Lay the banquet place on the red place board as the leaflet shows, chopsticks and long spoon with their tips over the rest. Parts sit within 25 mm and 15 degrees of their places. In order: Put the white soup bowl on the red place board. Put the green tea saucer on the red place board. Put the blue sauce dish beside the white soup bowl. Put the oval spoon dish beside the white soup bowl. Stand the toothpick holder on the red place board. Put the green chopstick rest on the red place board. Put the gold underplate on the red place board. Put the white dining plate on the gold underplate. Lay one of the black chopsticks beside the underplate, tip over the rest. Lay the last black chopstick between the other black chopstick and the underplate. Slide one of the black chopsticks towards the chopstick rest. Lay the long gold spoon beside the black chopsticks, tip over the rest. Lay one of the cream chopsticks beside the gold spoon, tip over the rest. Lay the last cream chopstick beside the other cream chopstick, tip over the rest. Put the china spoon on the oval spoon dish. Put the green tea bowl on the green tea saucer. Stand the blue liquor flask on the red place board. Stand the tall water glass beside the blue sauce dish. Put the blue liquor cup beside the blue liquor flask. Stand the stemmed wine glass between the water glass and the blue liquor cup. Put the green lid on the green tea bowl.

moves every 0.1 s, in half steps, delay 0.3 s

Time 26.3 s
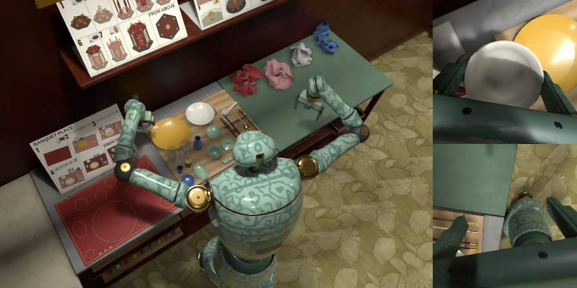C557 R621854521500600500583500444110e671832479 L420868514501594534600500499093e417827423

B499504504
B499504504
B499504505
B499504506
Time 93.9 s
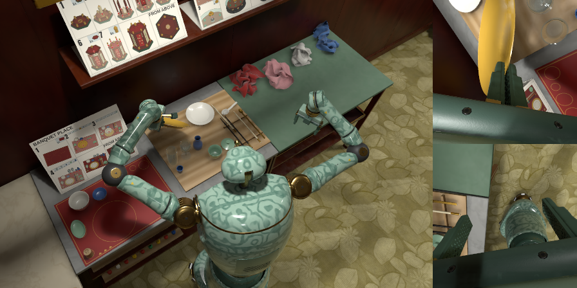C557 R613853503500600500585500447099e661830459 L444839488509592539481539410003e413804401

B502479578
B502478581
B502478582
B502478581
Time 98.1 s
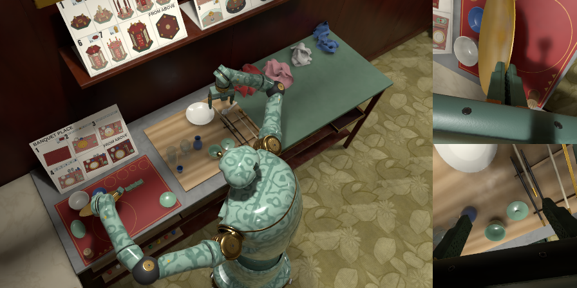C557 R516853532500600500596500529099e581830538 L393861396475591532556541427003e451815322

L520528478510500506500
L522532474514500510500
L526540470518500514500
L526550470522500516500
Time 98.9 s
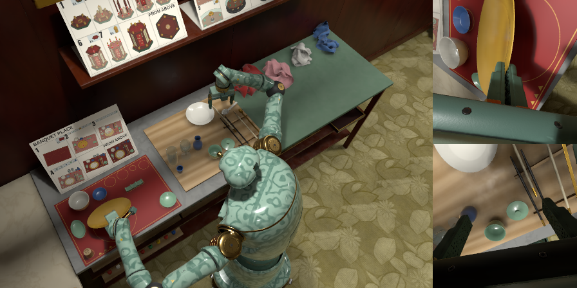C557 R516853531500600500596500529099e581830538 L401879388465582545550557435003e459829302

L514546486514500510500
L512542488512502508500
L510540492508502506500
L508536494
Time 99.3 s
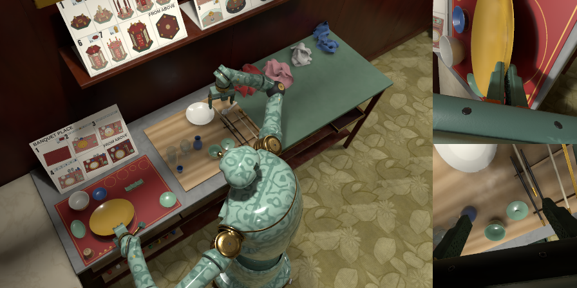C557 R516853531500600500596500529099e581830538 L405891383455568558541573446004e468839291

L506530496
L504518498
L502510500496500496510
L502504500496500498507
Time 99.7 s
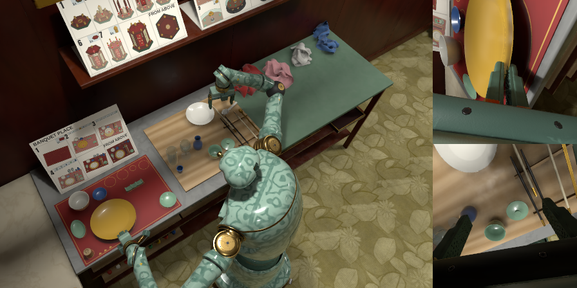C557 R516853531500600500596500529099e581830538 L406898381453562563537579451005e470841290

hold
hold
L500498500498500500504
L502498498
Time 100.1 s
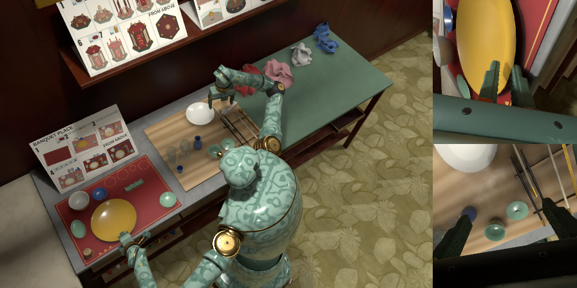C557 R516853531500600500596500529099e581830538 L406901381453563562539577450016e470842290

L504498496500500500500
L506496492
L510496490
L512498486
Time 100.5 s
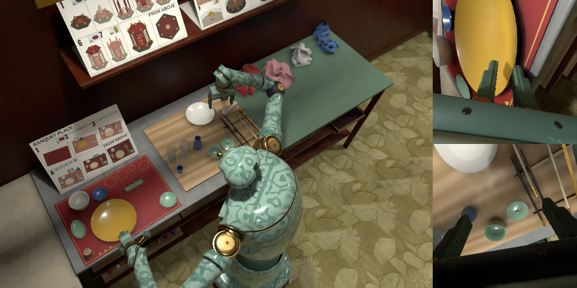C557 R516853531500600500596500529099e581830538 L406901381453564561539577449020e470842290

L510498486
L506498492
hold
L502500500
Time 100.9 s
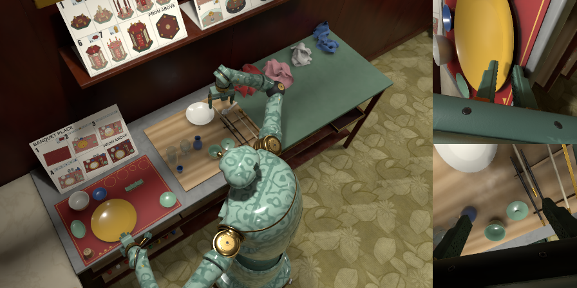C557 R516853532500600500596500529099e581830538 L408901379453564561539577449020e472842288

hold
L502494500
L500474500
L500450504
L502426514500498500500
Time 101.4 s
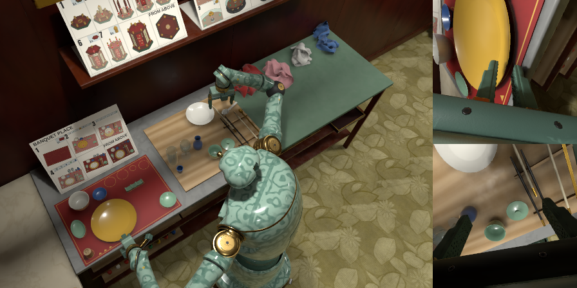C557 R516853531500600500596500529099e581830538 L409901378453564561539577449020e473842288

L504412526500494500504
L509410542498492498500e476472516
L511418558498490498500e460462531
L513428570498488500500
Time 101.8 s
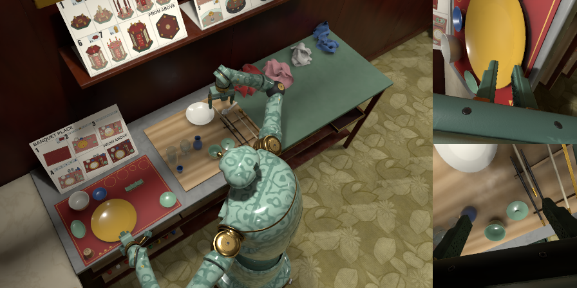C557 R516853531500600500596500529099e581830538 L409891379453564561539577449020e474841287

L517440578498486500500
L519450586498484498500
L519458590500484498500
L519466588500484498500
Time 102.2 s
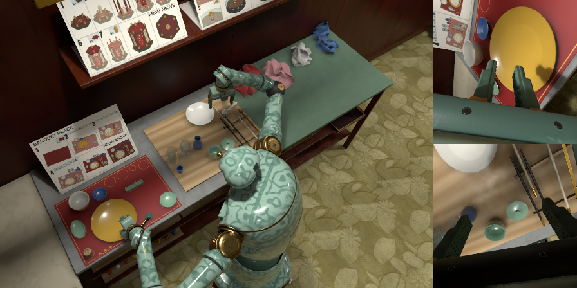C557 R516853531500600500596500529099e581830538 L412872393449565556544576452024e464831296

L519472582498486498500e457446593
L515478564498488498500
L511486544500492500500
L506492520
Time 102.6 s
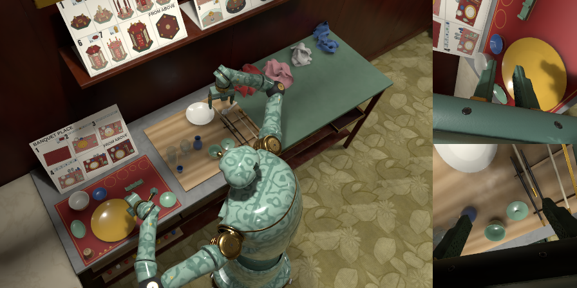C557 R516853532500600500596500529099e581830538 L416864410444567549550575456024e454823310

hold
L502498500500500500500
hold
hold
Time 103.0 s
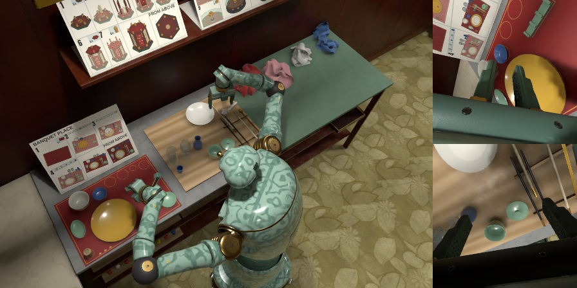C557 R516853532500600500596500529099e581830538 L418861420441567545553574459024e450816323

L500500498
hold
L500500498
L500502498
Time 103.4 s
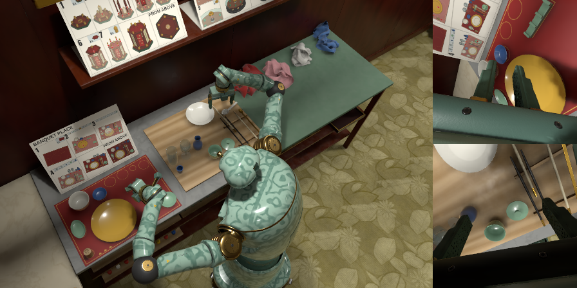C557 R516853532500600500596500529099e581830538 L418861420441567545553574459024e450816323

hold
hold
hold
B500499497
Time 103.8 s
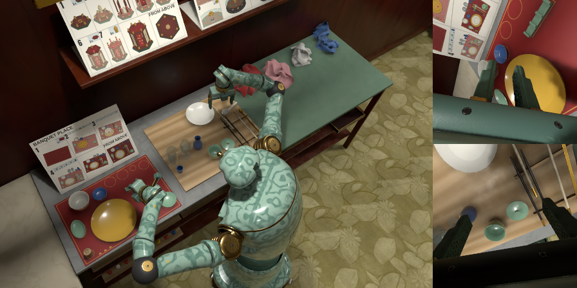C557 R516853532500600500596500529099e581830538 L418861420441567545553574459024e450817323

B499496487
B497491473
B496487460
B495483448
B494480438
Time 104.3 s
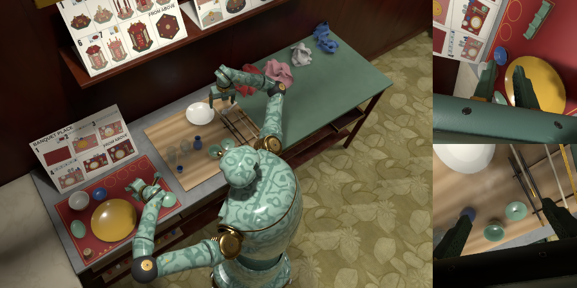C557 R520853533500600500596500526099e588830539 L419861424443567547552574457024e448817329

L502498500 B493478431
B492477427
B492477427
B492478430
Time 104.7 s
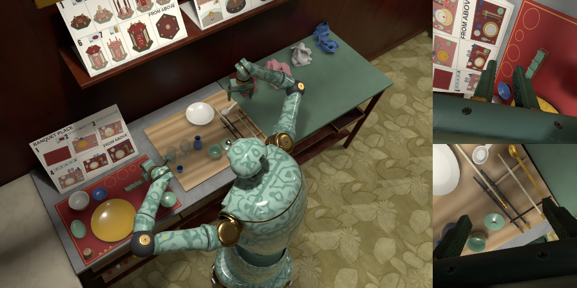C557 R545853544500600500599500513099e610830540 L429861450450567554546574451024e445817350

B493479435
L500498498 B495482443
B496485454
B497489467
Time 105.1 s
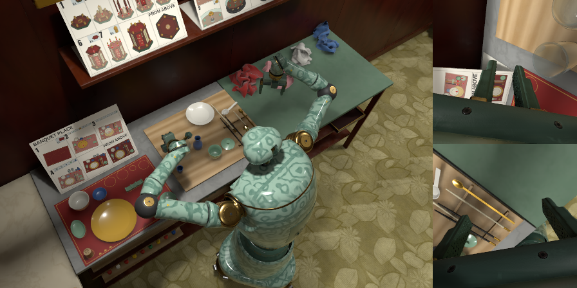C557 R585853554500600500600500491099e648830535 L452861487463567564534574442024e445817385

B498494481
hold
hold
hold
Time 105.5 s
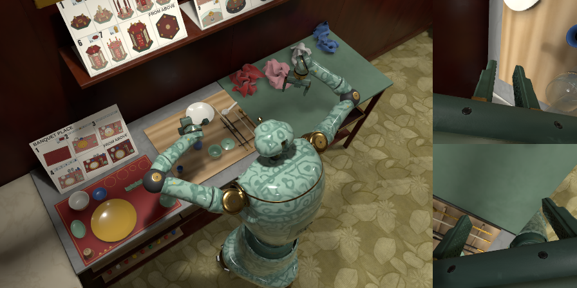C557 R614853555499600500597501476099e673830527 L472861509472567569525574437024e450817409

hold
hold
hold
L518506518500496500500
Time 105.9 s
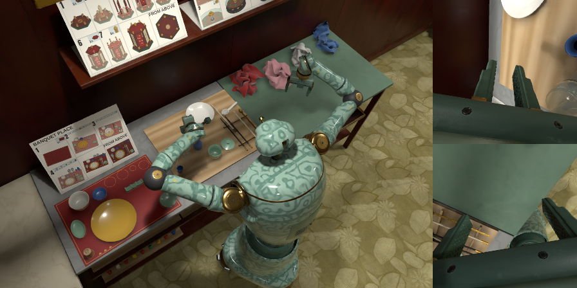C557 R614853555500600500597500476099e673830527 L473861509473567569524574437024e450817410

L539512539498490500500
L555518557498484500500
L565524567498482498500
L569534571498482498500
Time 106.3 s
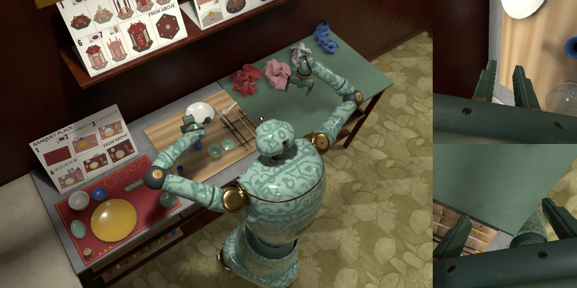C557 R614853554500600500597500476099e673830527 L474862510472567569525574438024e451816412

L569542569498482498500
L563554563498484500500e572510603
L557568555498486500500
L545580543500488498500
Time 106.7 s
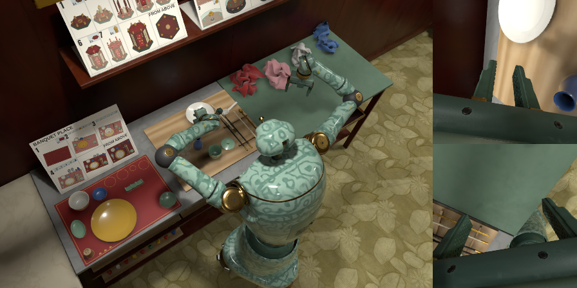C557 R614853555500600500597500476099e673830527 L489869526464569562535572440024e465814442

L533586531500492498500
L520572520500496500500
L512552510500498500500
L504526502
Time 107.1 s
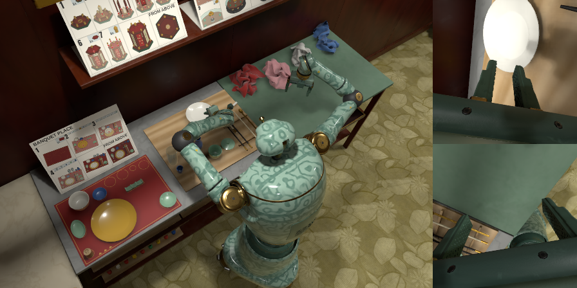C557 R614853555500600500597500476099e673830527 L499882537458570557541571443024e475819456

hold
hold
hold
hold
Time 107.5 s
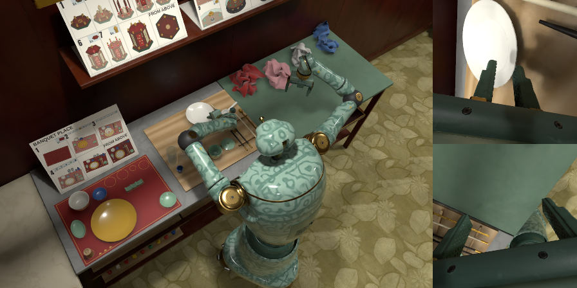C557 R614853555500600500597500476099e673830527 L502894540457571556543571444024e479827461

hold
L502498500
hold
L502498500
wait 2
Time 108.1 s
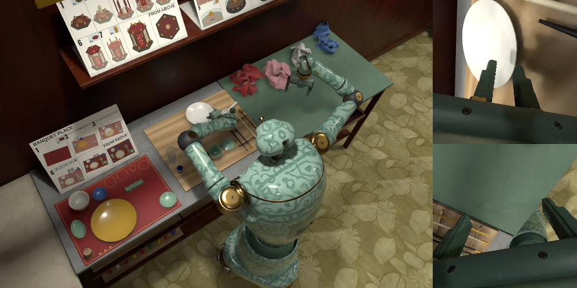C557 R614853555500600500597500476099e673830527 L502894540457571556543571444024e479827461

L500500500
L500504500
L498508500
L496508500
L496510500
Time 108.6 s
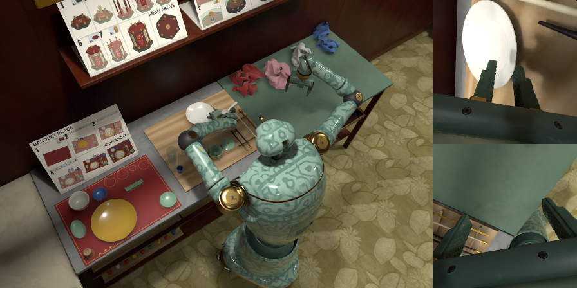C557 R614853555500600500597500476099e673830527 L502894540457571556543571444024e479827461

L496510500
L496510500
L496510500
L498508500
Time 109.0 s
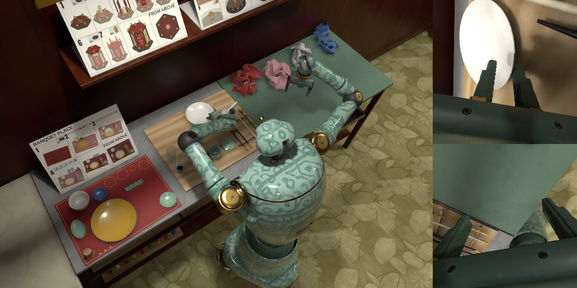C557 R614853555500600500597500476099e673830527 L502896540457571556543571444024e479829461

L498506500
L500508500
L500508500
L500508500
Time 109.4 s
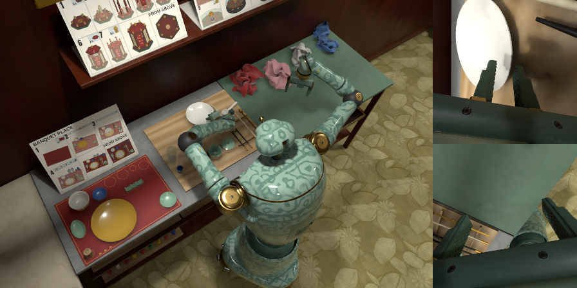C557 R614853555500600500597500476099e673830527 L501898541457571556543571444024e479831462

L500508500
L500508500
L500498500
hold
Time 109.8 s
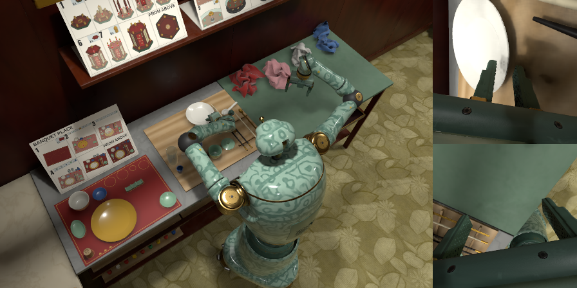C557 R614853555500600500597500476099e673830527 L501900541457571556543571444024e479832462

hold
hold
hold
hold
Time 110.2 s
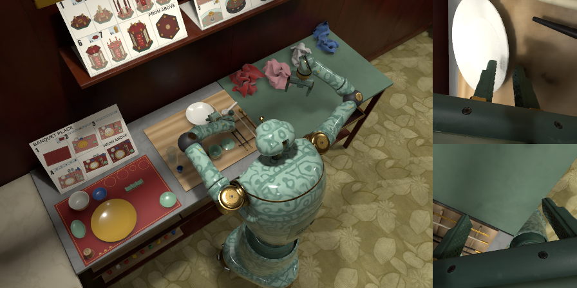C557 R614853555500600500597500476099e673830527 L501900541457571556543571444024e479832462

L498498504
L494498508
L492498510
L492498512
L490498512
L492498510
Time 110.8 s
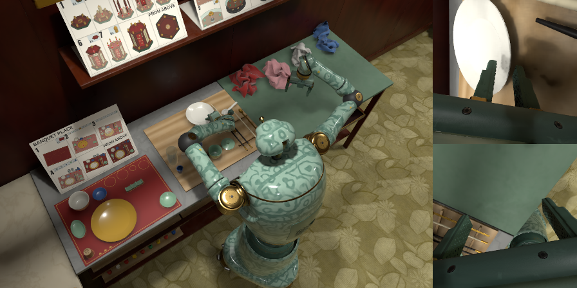C557 R614853555500600500597500476099e673830527 L500900542457571556543571444024e479832462

L494498506
L498500502502500500476
L500500498
L500502498
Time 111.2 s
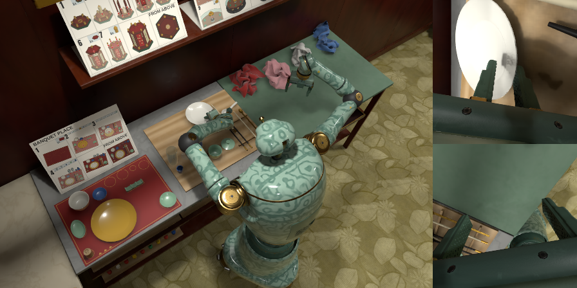C557 R614853555500600500597500476099e673830527 L498900545457571556543571444024e479833462

hold
L502502498498500500500
hold
hold
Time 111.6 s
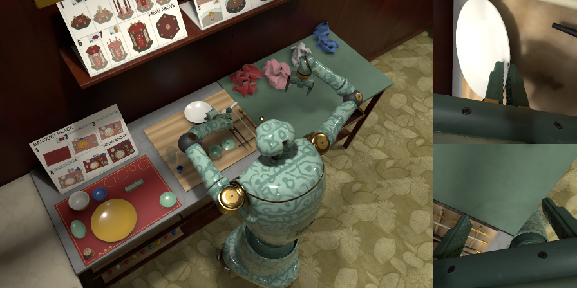C557 R614853555500600500597500476099e673830527 L498900545457570557543572445006e479833462

hold
hold
L498484502
L494466506
L490456512
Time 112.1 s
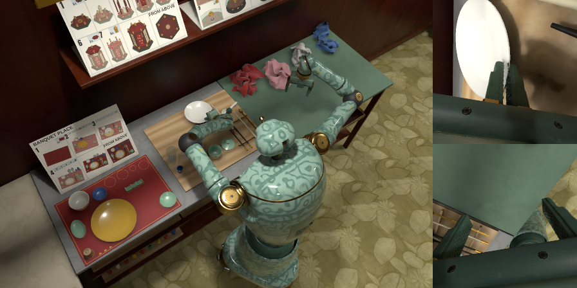C557 R614853555500600500597500476099e673830527 L498900545456570557542572445006e480833462

L488454514
L488448510
L492436502
L488422484500496500500e494446482
